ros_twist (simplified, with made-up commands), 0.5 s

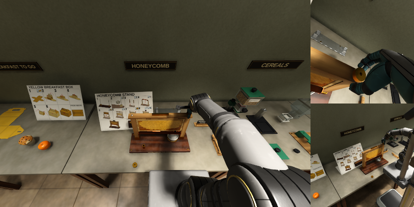R 426 -35 297, -1 1 -100, 95 -32 -2, 39, tips 12 13 104, 20 65 105, 5 66 105. Base. Head 0 45. Camera 20 159 783, 71 0 -71, 0 -100 0

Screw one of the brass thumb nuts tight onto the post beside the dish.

twist: {linear: {x: 0.000, y: -0.001, z: -0.002}, angular: {x: 0.00, y: 0.02, z: 1.72}}
gripper: {position: 0.040}
thumb: {thumb_x: 0.000, thumb_y: 0.000, thumb_z: 0.000}
index: {index_x: 0.000, index_y: 0.000, index_z: 0.000}
middle: {middle_x: 0.000, middle_y: 0.000, middle_z: 0.000}
cmd_vel: {linear: {x: 0.000, y: 0.000}, angular: {z: 0.000}}
head: {pan: 0.00, tilt: 0.00}
